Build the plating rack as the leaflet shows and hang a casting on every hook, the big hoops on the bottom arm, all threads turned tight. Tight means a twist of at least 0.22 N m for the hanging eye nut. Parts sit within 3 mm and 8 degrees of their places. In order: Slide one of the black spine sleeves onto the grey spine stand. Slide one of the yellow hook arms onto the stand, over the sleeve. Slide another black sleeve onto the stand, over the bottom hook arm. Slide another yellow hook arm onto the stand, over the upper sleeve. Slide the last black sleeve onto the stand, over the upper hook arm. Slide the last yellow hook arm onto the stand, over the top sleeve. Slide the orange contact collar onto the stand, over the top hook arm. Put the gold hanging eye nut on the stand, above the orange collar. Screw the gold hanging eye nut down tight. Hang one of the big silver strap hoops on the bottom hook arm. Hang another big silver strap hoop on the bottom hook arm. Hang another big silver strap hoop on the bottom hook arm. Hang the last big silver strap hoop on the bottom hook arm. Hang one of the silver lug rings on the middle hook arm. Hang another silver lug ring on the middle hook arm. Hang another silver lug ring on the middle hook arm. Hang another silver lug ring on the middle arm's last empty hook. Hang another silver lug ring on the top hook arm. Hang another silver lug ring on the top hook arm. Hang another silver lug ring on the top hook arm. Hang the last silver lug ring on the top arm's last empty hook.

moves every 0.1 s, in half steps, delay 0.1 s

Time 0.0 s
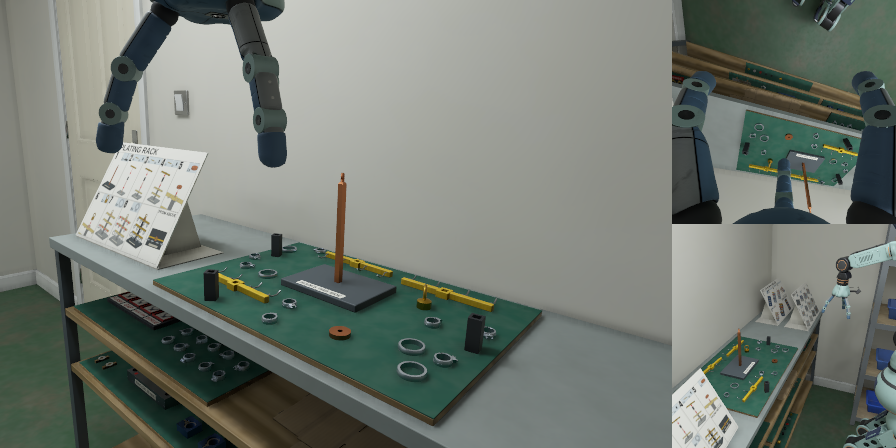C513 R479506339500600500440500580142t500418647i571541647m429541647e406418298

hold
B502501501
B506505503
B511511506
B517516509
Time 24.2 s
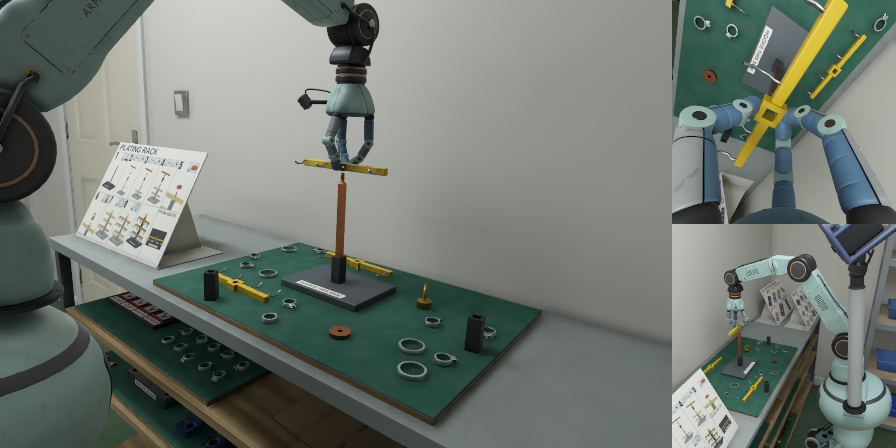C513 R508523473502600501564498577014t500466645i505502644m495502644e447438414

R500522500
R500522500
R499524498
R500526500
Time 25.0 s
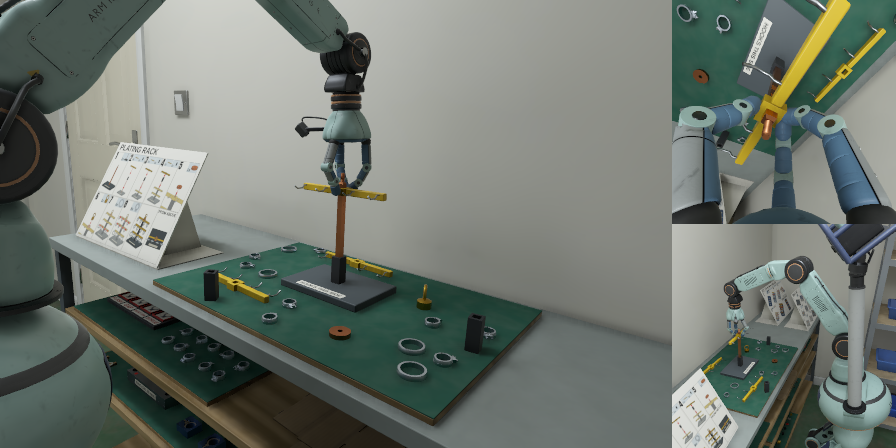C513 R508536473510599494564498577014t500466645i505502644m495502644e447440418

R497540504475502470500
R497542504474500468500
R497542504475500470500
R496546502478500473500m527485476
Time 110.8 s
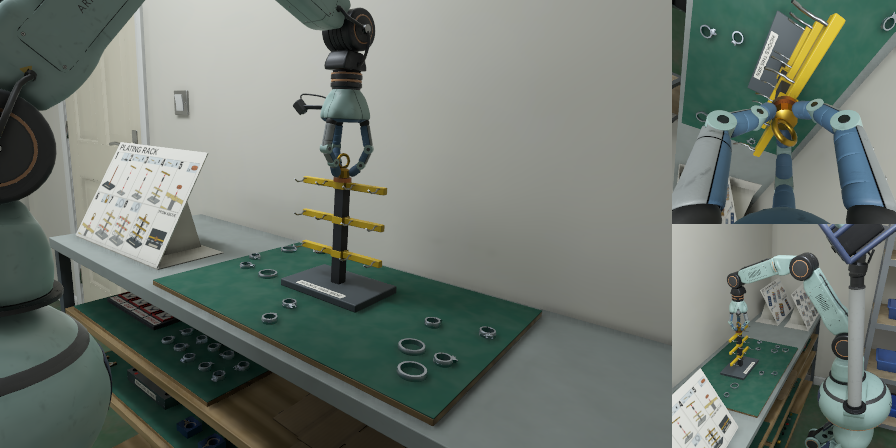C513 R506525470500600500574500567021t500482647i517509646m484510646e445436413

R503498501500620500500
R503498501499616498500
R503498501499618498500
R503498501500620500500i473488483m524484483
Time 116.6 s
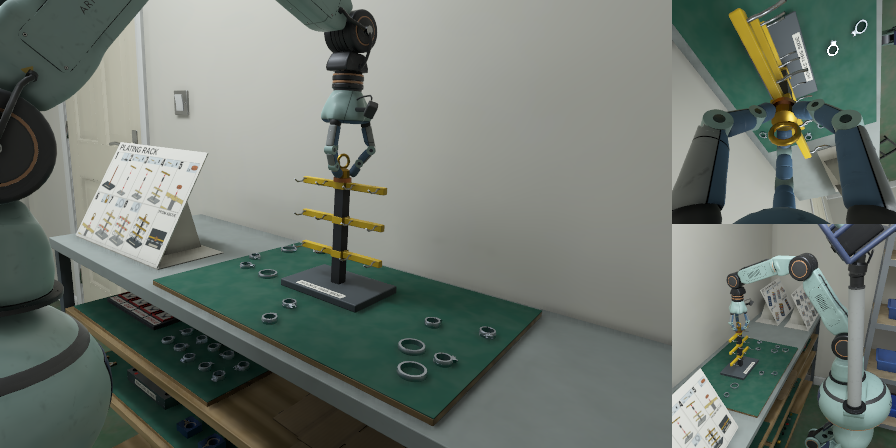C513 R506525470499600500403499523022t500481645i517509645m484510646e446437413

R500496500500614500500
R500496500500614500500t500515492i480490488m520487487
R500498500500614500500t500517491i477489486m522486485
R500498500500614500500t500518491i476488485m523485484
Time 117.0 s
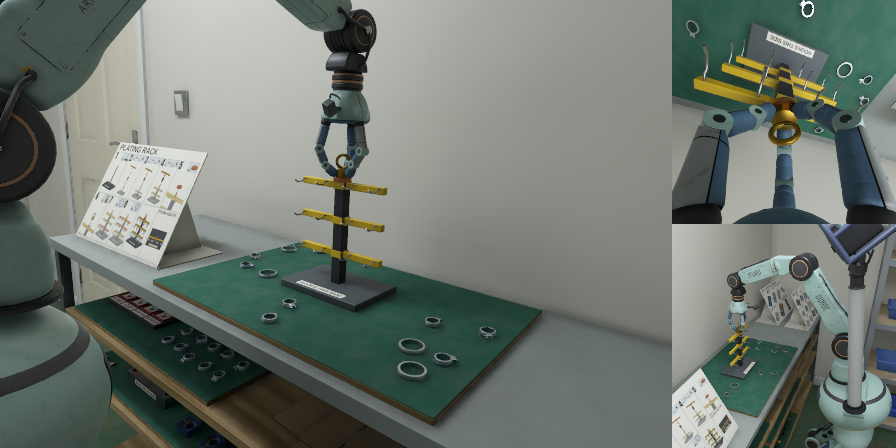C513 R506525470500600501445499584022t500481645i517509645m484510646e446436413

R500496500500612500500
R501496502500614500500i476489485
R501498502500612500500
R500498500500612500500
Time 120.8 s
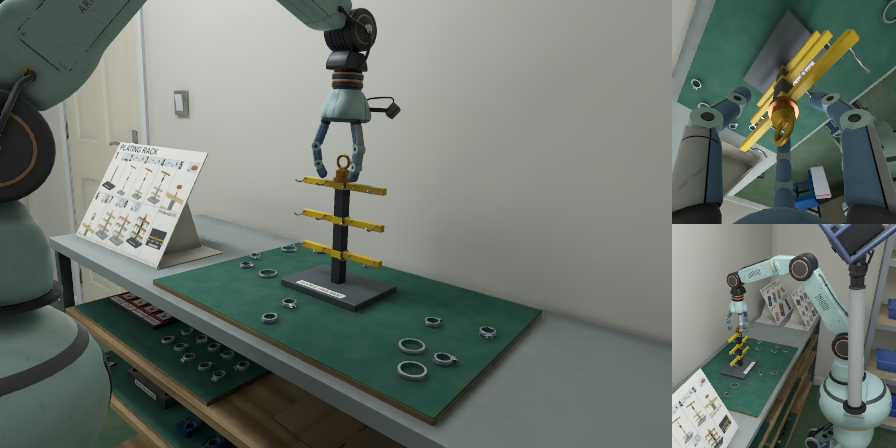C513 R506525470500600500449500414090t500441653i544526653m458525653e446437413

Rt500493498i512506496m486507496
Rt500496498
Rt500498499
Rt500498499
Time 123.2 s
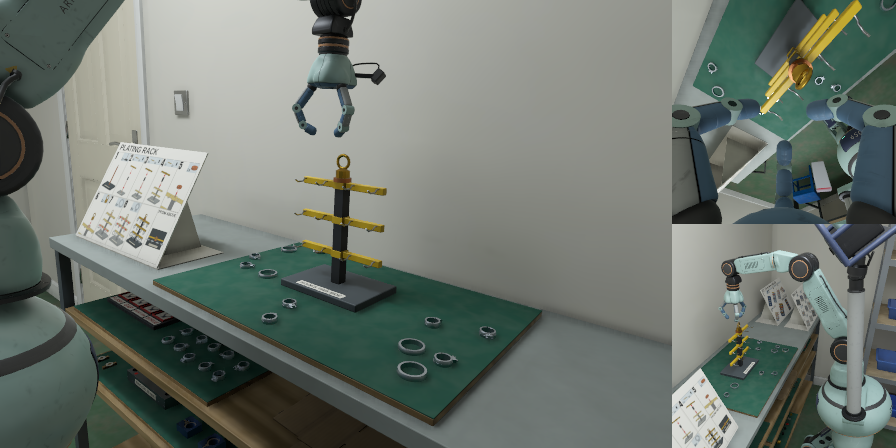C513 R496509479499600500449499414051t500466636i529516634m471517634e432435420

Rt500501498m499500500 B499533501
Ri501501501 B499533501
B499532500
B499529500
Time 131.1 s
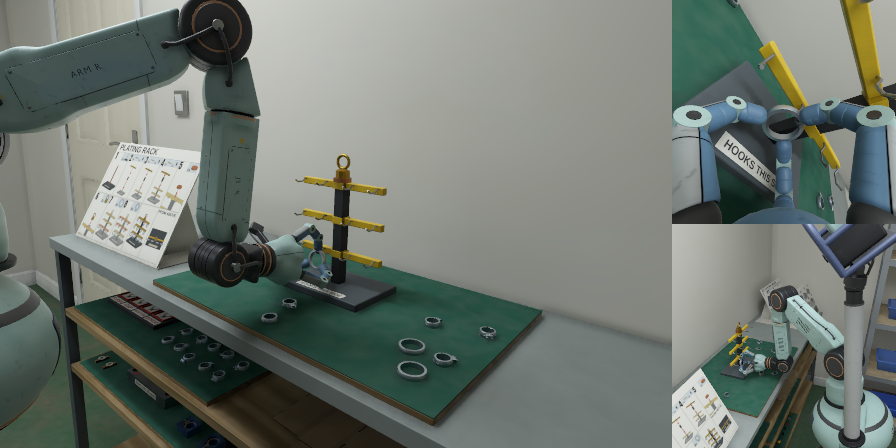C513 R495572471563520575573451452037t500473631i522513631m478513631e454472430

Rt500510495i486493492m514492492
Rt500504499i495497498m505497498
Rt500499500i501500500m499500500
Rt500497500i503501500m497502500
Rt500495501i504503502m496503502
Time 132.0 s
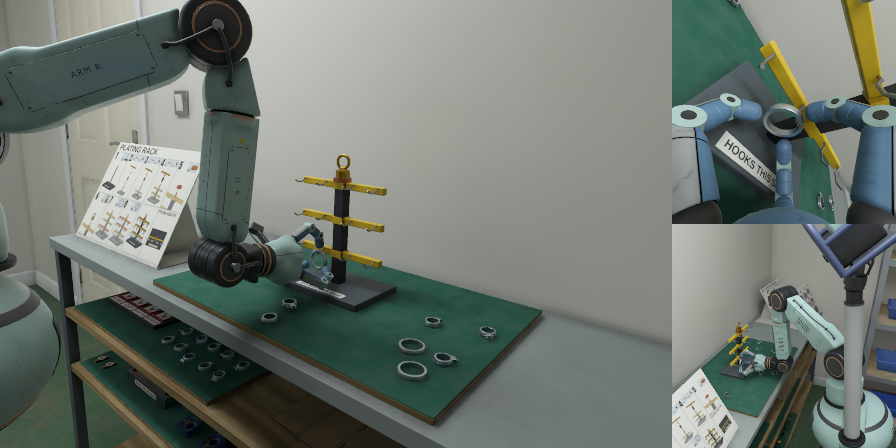C513 R495572471563520575573451452048t500467633i528516634m473515633e454472430

R493496490t500500501
R482492480
R466488470495500504500
R449486467485500511500
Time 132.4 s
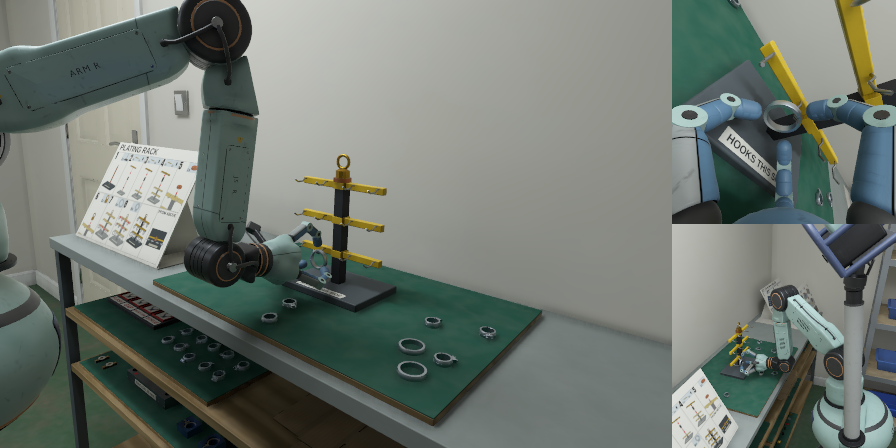C513 R493571469563520575573451452050t500467635i529517634m471517634e454471429

R432488483466498521500
R424492507444496526500
R424496536431490528500
R429498560425484529500
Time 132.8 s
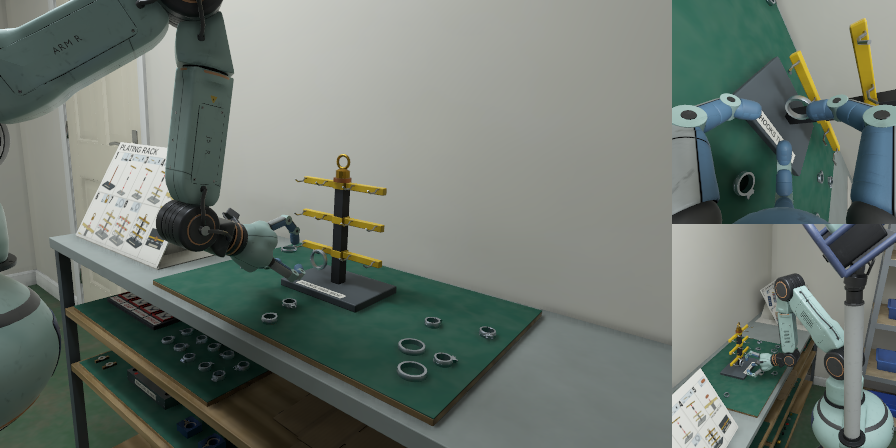C513 R479569465558546567580451465051t500467635i529517634m471517634e442453429

R442498587430480531500
R454498610438482532500
R475500625446488530500
R492502632454494528500
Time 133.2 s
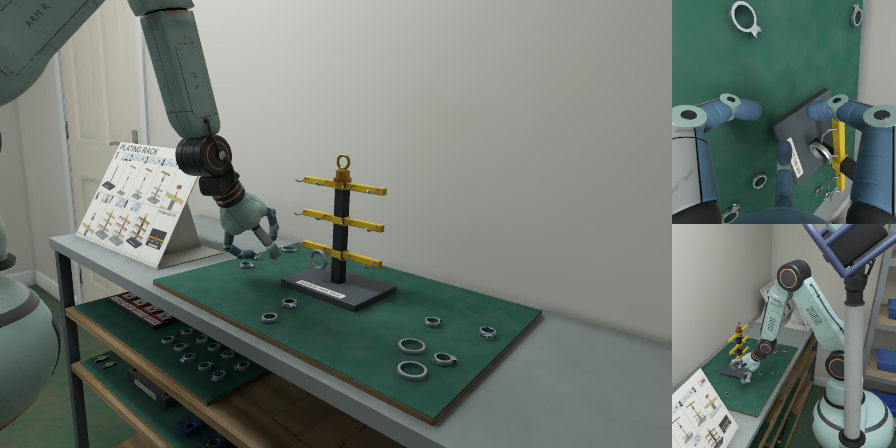C513 R466571482536585539592461500051t500467635i529517634m471517635e417437437

R506506634457498527500
R513508635463502529500
R522510622473506526500
R528512611481506526500
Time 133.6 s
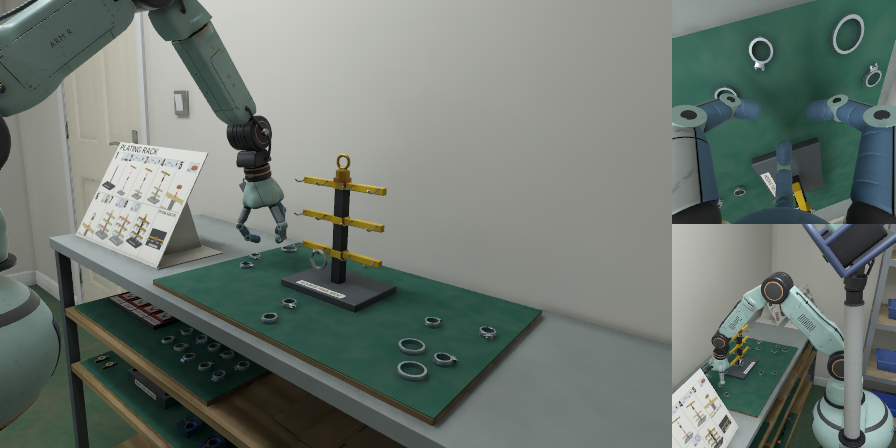C513 R467572511516598509598483511051t500467635i529517634m471517635e418451454

R529514599490504520500
R527516580497502512500
R520518557503500505500
R511518532
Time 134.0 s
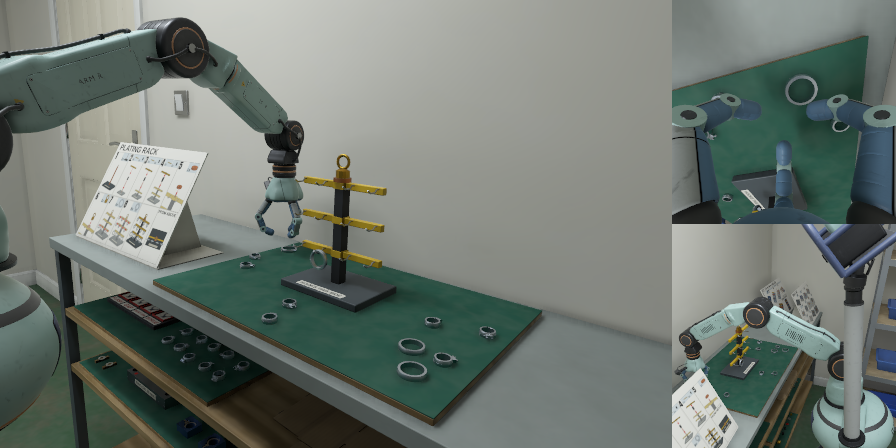C513 R472575532501600499600499509051t500467635i529517634m471517635e425476468

R507510514
hold
hold
hold
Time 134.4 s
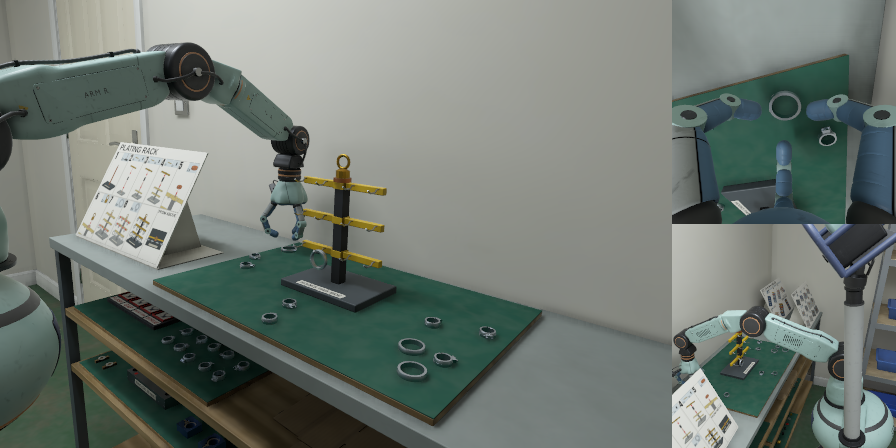C513 R473578536500600500600500509051t500467635i529517634m471517635e427483470

R501500502
R501504502
R503518501
R503532501
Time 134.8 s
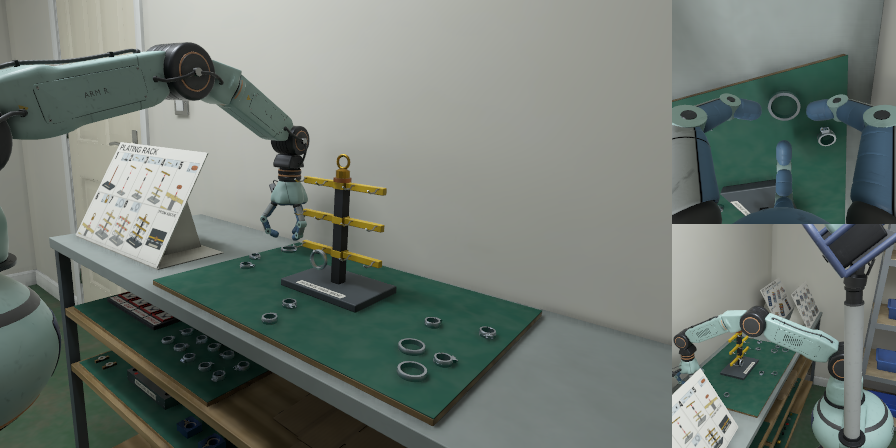C513 R473578536500600500600500509051t500467635i529517634m471517635e427483470

R502538499
R502536499
R500528500
R500516500
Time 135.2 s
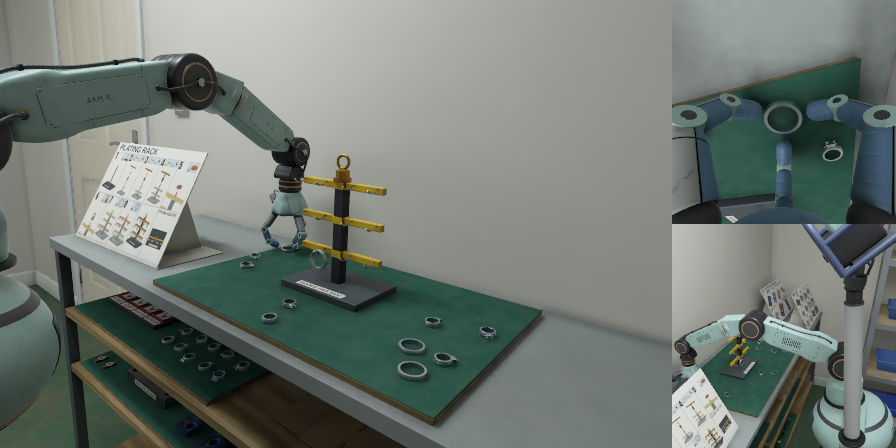C513 R474586536500600500600500509051t500467635i529517634m471517635e428488472

hold
hold
Rt500509498i493496498m507496498
Rt500505498i494497498m506496498
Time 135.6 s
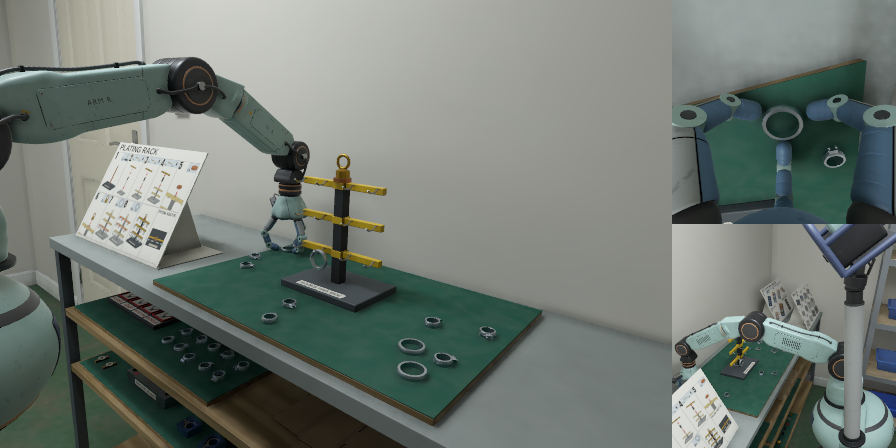C513 R474587536500600500600500509050t500467634i529517634m471517634e428489472

Rt500510495i486492493m514492493
Rt500514491i481489486m520488486
R500496500t500514491i481489486m520489486
R500484500t500513493i483490488m518490488
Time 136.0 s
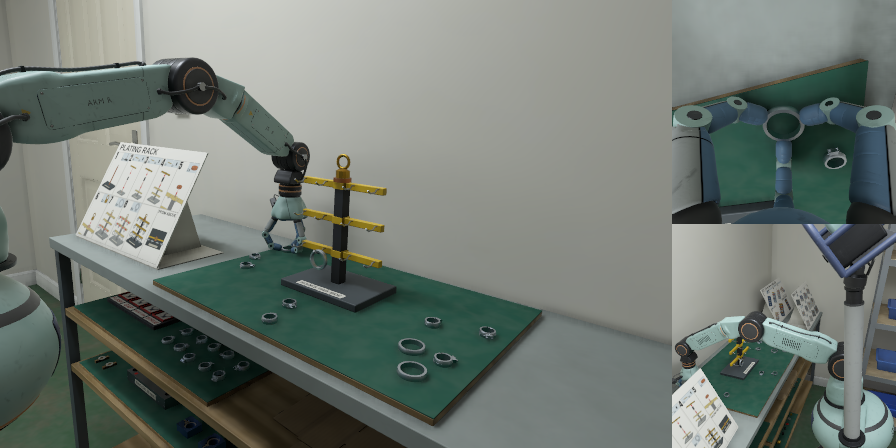C513 R474588536500600500600500509037t500473631i522513631m477513631e428489472

R501462497
R505432491502502499500
R512406479503504496500
R522392458503506496500
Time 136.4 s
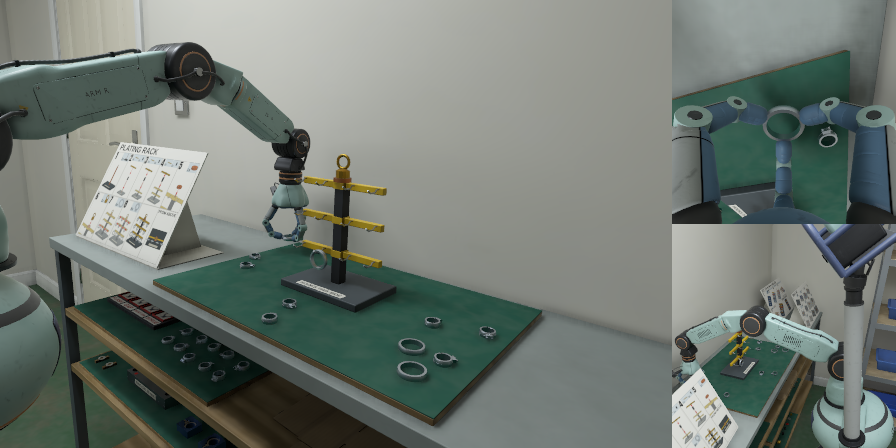C513 R475574534502600502600498508037t500473631i522513631m477513631e427478468

R533386443503510496500
R536386436506512493500
R536388432507510488500
R535390428512510483500
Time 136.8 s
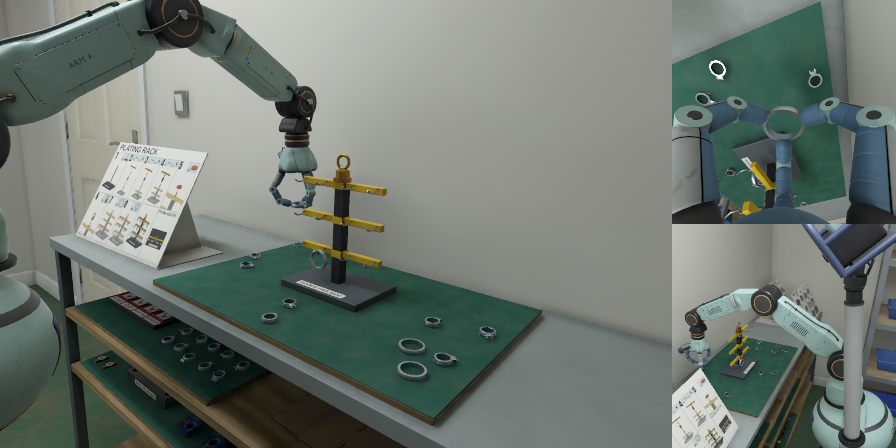C513 R482552523507600505600493501036t500473631i522513631m477513631e425462459

R535394424514512478500
R535398419518512472500
R538398416523510465500
R535406410527508459500
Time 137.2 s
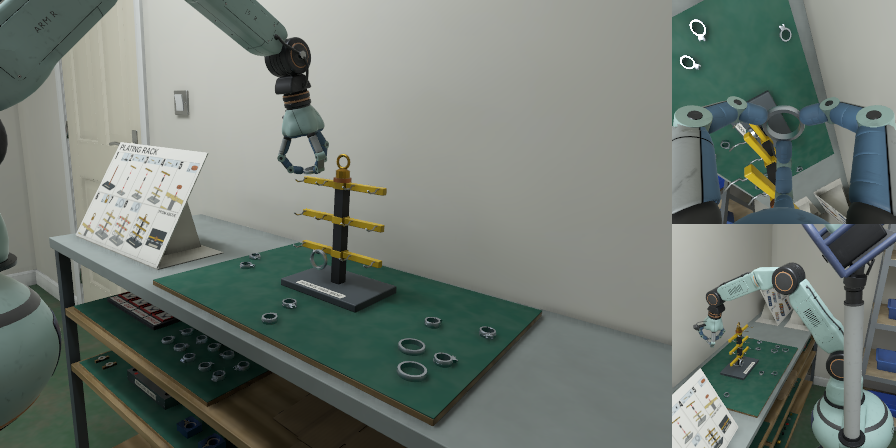C513 R490529506526595517596475490036t500473631i522513631m477513631e417440441

R534412404530508455500
R533426401532508452500
R534440393533508449500
R529466389533506447500m517489487
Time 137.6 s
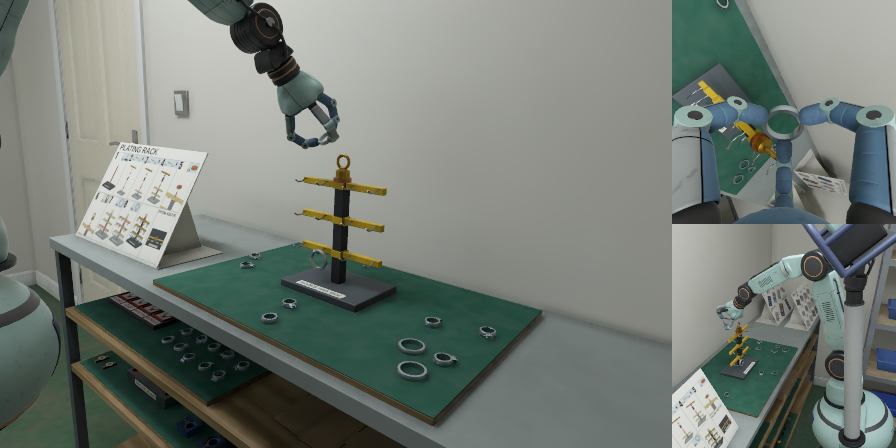C513 R499510485558573536581447475036t500473631i522513631m477513631e401424421

R525498389531506448500
R513538401529502458500
R501574418527500468500
R487606444526496481500
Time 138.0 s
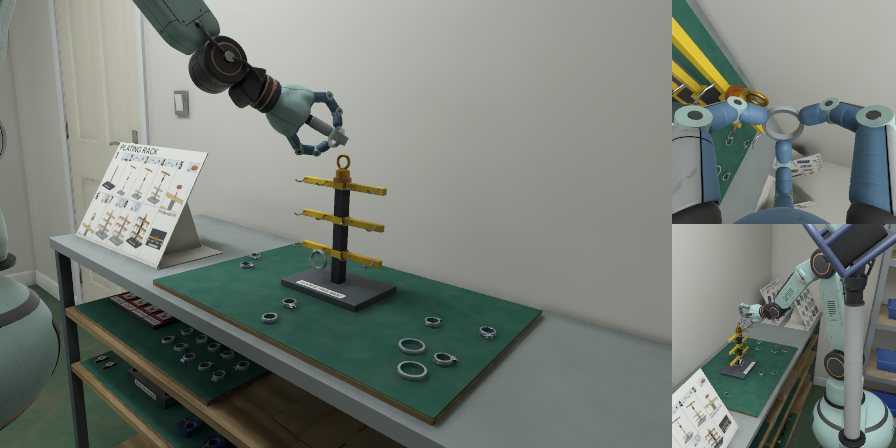C513 R502514461580537548558430458036t500473632i522512631m477513631e401423414

R476626463528492489500
R469632481531490494500
R465636497531490501500
R461632512525488506500
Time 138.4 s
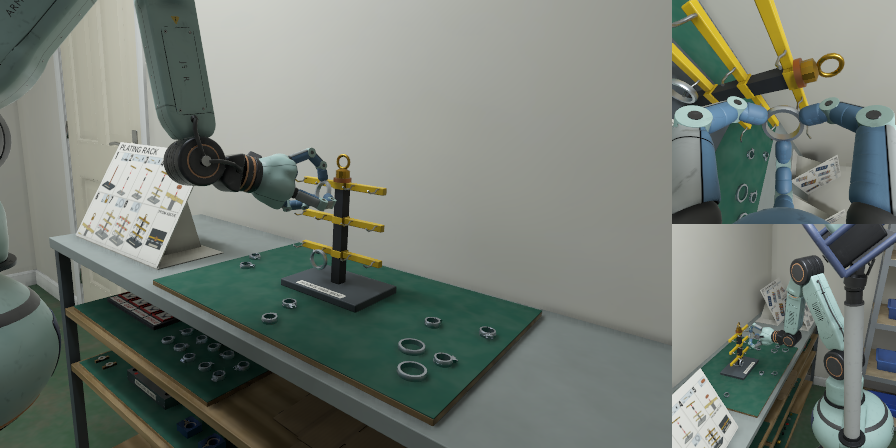C513 R496538456578523559558437448036t500473632i522512631m477512631e425435420

R454628524519488509500
R451616536514488511500
R451594545506486513500t500514492i484490489m517489489
R456558552502484508500
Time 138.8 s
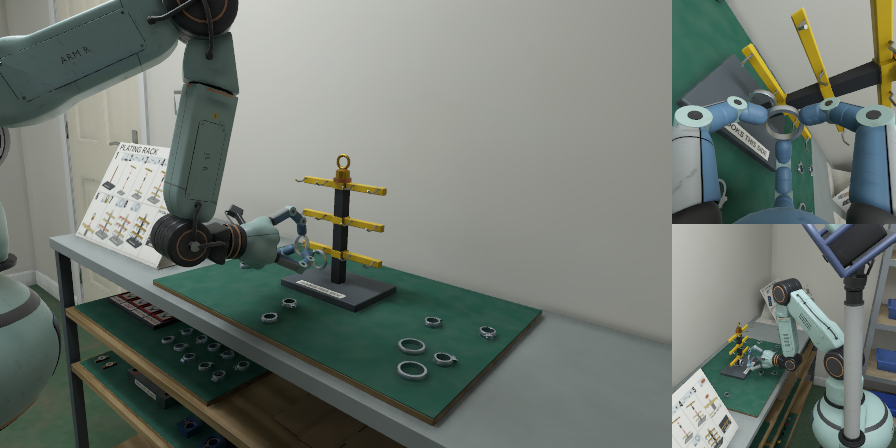C513 R486564462571520568567449446036t500473632i522512631m477512631e449463428

R462526551502484504500
R476500538501490502500
R487490524500494500500
hold
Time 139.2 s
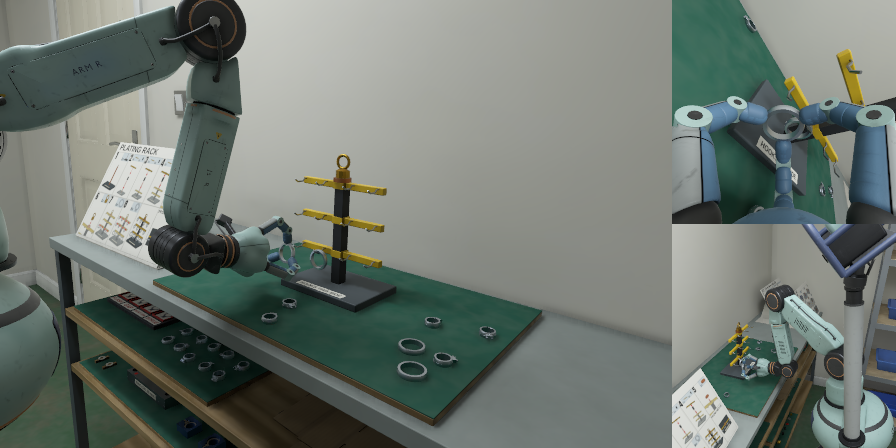C513 R479568472564521574573451452036t500473632i522512631m477512631e450470436

hold
hold
hold
R506498513498498501500
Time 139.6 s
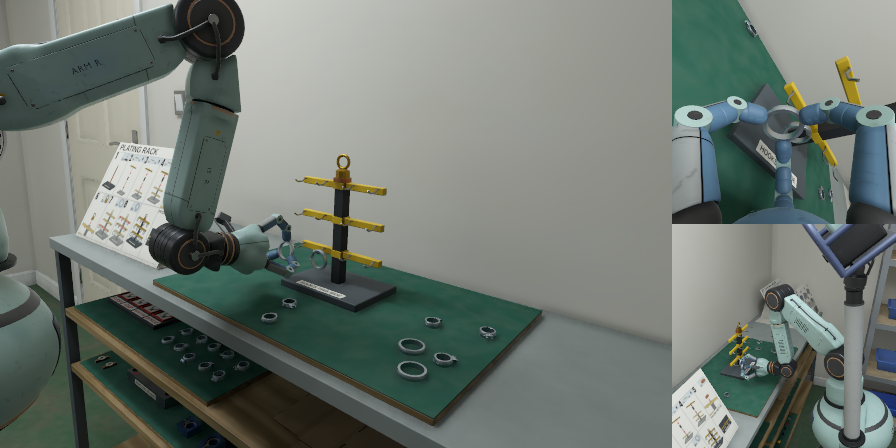C513 R479568473563521575573451452036t500473632i522512631m477512631e449469437

R511498524
R514502524498500501500
R517506523
R517510518
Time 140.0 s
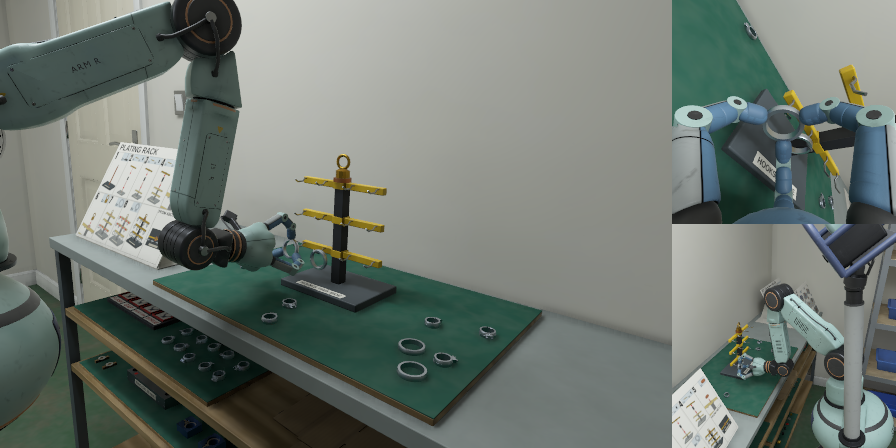C513 R482568478562522575573451453036t500473632i522512631m477512631e447468439

R511514515
R507514510
R504512505
R503506501
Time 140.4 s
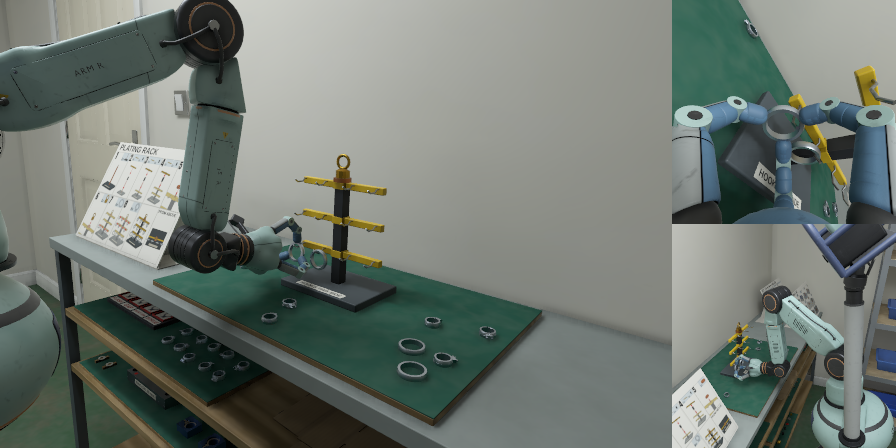C513 R484571480562522575573451453036t500473632i522512631m477512631e448471440

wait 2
Rt500511494i487492492m513491492
Rt500504498i495497498m505497498
Rt500499500i501500500m499500500
Rt500497500i503502500m498502500
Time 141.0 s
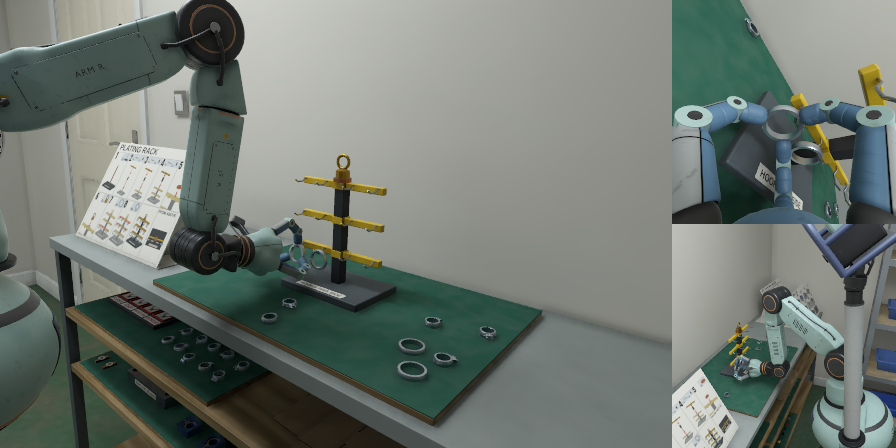C513 R484571480562522575573451453037t500473632i522512631m477512631e448471440

Rt500495500i504503501m496503501
Rt500494503i505504503m495503503
Ri504503503m496503503
Rt500498502
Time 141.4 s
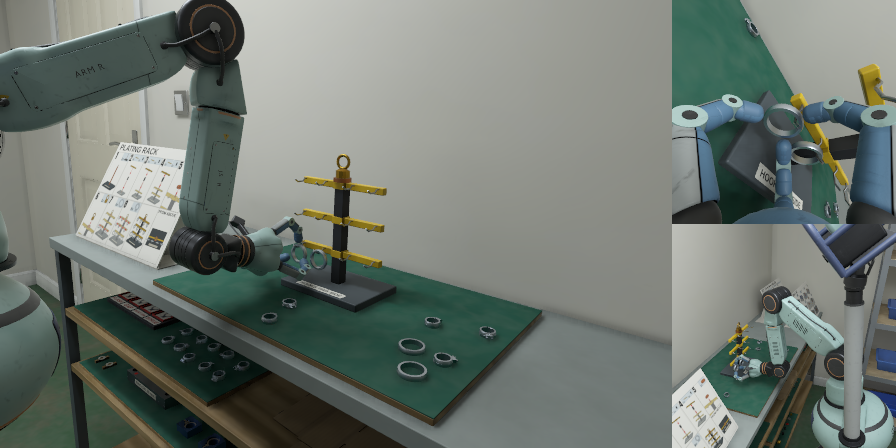C513 R484571480562522575573451453047t500467633i527515633m473515633e448471440

R499500498
R490496489
R483492477498500501500
R478484457495504504500
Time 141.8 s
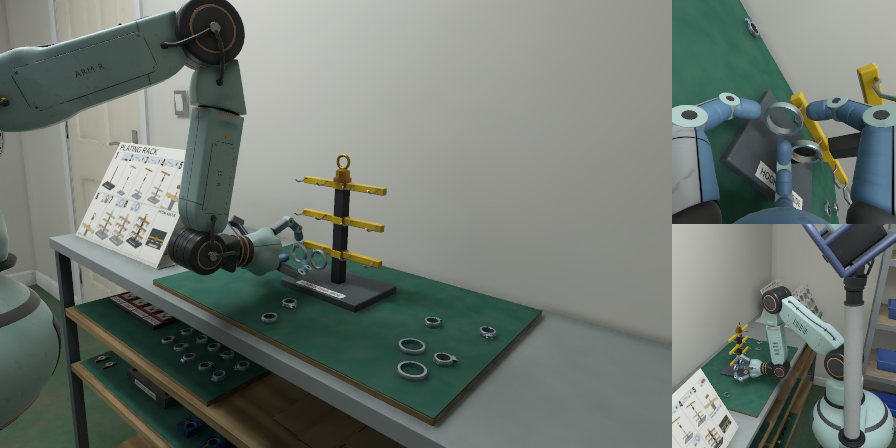C513 R483571479562522575574451453050t500466635i528516634m471516634e448471440

R480480439489510510500
R507480421475518516500
R539484409460528523500
R561488400453536531500
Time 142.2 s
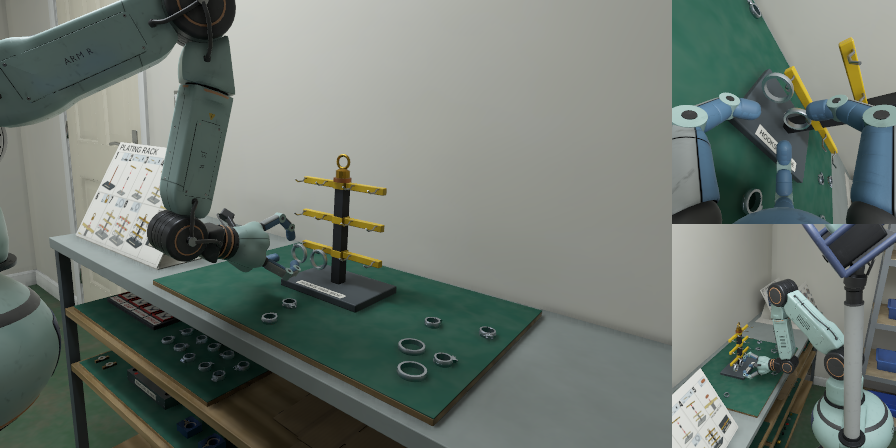C513 R481568466566534567573451453051t500466635i528516634m471517634e445460433

R577494400454540535500
R584496401461542538500
R590498400467546542500
R590500400476548547500
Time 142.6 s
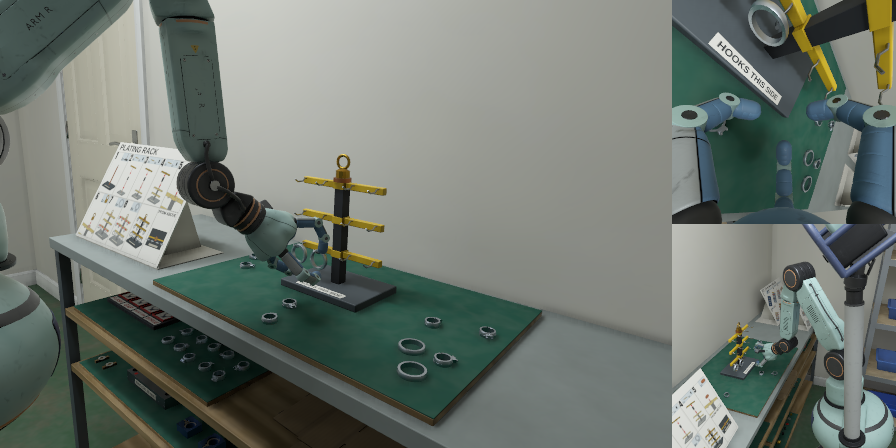C513 R499568440566570527571455446051t500466635i529517634m471517634e431440421

R586504402484550550500
R586506400490552553500
R585508398496554557500
R579512394505554562500
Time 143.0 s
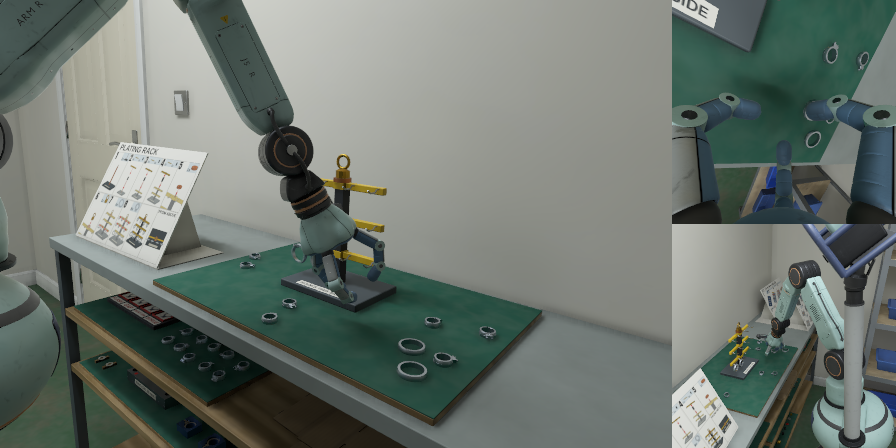C513 R517570418538593499561475425051t500466635i529517634m471517634e440446414

R568518400509548557500
R552524414510536540500
R538528427508524521500
R525524450503512507500
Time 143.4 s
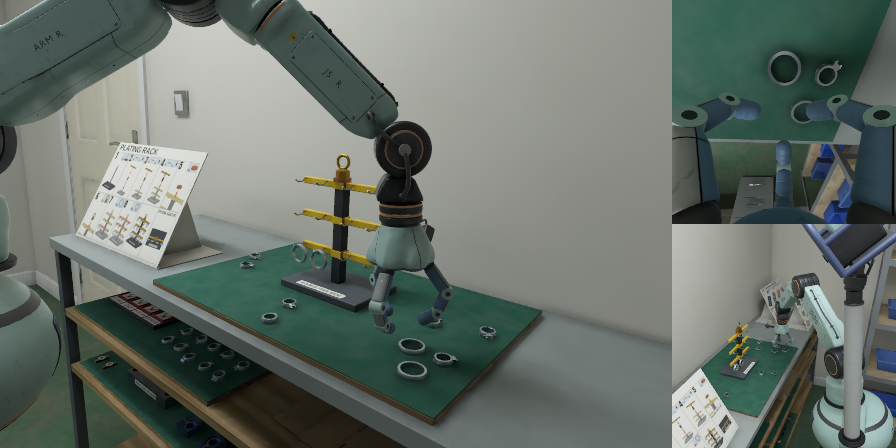C513 R528574399504600499541497409051t500466635i529517634m471517634e454461404

R514518473501504502500
R506510490
hold
hold
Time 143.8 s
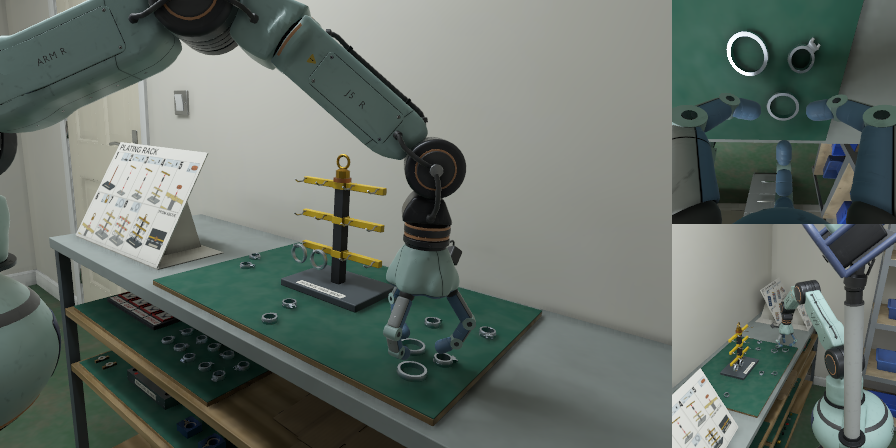C513 R532578392500600501535501406051t500466635i529517634m471517634e459469399

hold
R500516500499502498500
R497532499
R497540499
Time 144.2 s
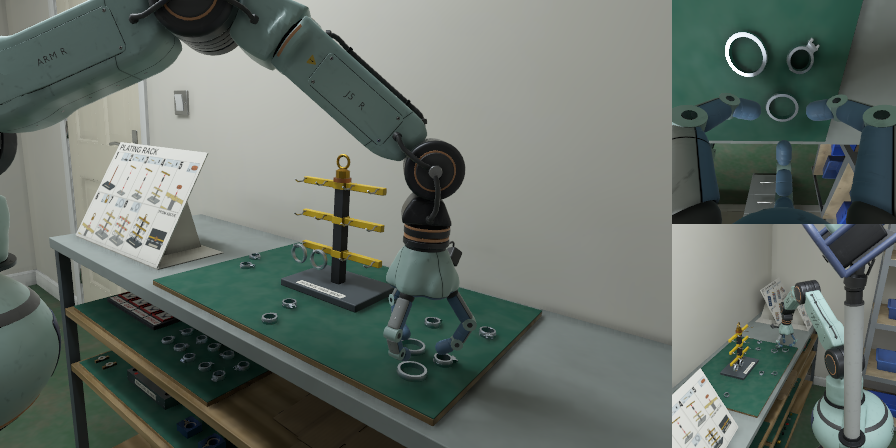C513 R532579392501600500535500406051t500466635i529517634m471517634e459469400

R497538499
R498530501
R500516500
R500508500
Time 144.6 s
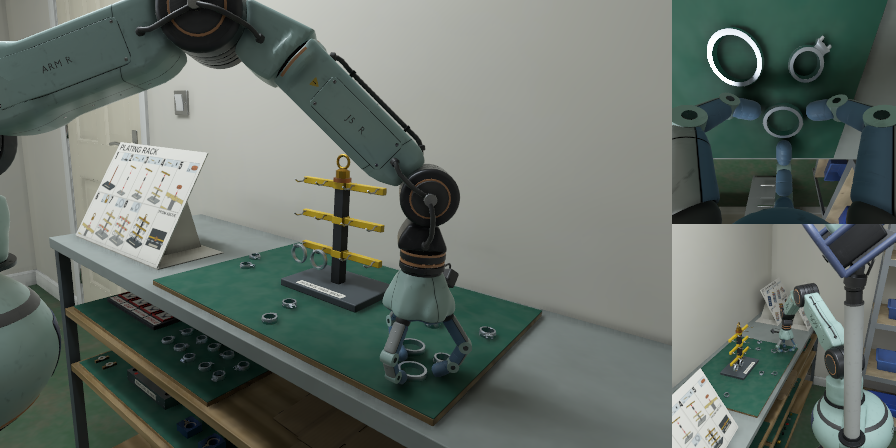C513 R531587392501600500534500406051t500466634i529517634m471517634e461473400

Rt500501499
R500506500498500501500i501500500
Rt500501500
R500504500500500500500t500500501
